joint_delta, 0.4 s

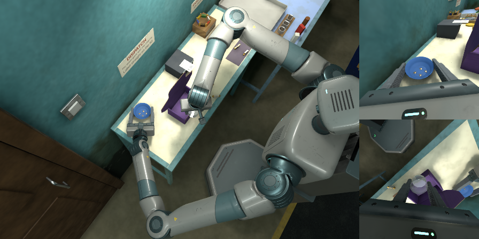R joints 98 4 -98 108 -89 90 -26, 485 56 978, 10 -14 -98, 78 63 -1, 52. L joints 54 49 -73 93 -77 19 -41, 726 156 877, 53 -74 -42, -81 -58 0, 90. Torso joints 717. Base. Camera 312 482 2083, 17 -30 -94, -84 -54 2

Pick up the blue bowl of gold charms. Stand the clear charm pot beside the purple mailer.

R452356476336464480462494 L500500499500500500501494 B500500500
